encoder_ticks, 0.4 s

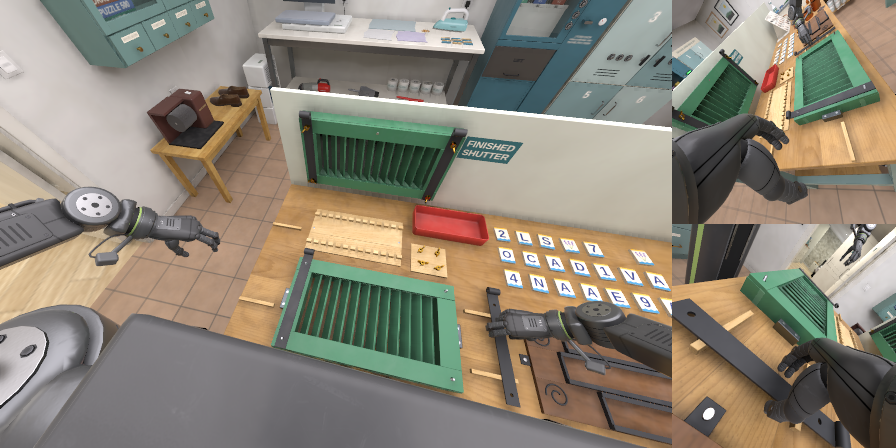R joints 63 75 -117 82 145 -47 -125, 323 -399 23, 0 2 -100, -2 100 2, 40, tips 13 13 104, 20 65 105, 5 65 105, -8 34 55, -18 33 49. L joints 80 110 -103 120 118 -48 -67, 303 394 212, 0 0 -100, -51 86 0, 53, tips 13 -6 104, 20 -72 105, 6 -72 105, -8 -34 55, -18 -33 50. Torso joints 830. Base. Camera 122 16 690, 56 13 -82, 22 -98 0
2767,2900,722,2985,3703,1517,625,40,13,13,104,20,65,105,5,65,105,-8,34,55,-18,33,49,2958,3298,877,3415,3387,1500,1281,53,13,-6,104,20,-72,105,6,-72,105,-8,-34,55,-18,-33,50,830,0,0,2048

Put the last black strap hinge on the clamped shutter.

2755,2891,725,2976,3711,1522,616,40,13,13,104,20,66,105,5,66,105,-8,34,55,-18,33,50,2958,3298,876,3415,3387,1500,1281,54,13,-6,104,20,-72,105,6,-72,105,-8,-34,55,-17,-33,49,830,0,0,2048
